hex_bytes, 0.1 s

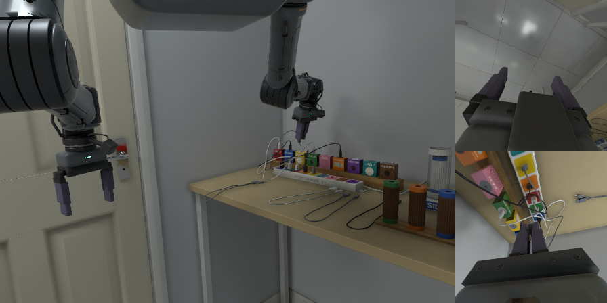R 289 198 1342, -16 95 28, -84 2 -55, 11. L -331 232 718, 0 100 0, 61 0 80, 94. Base. Camera 375, -1 18 98, 100 6 0

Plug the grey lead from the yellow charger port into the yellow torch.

78A78B83188675D92CFFF800800800800800800000800800800
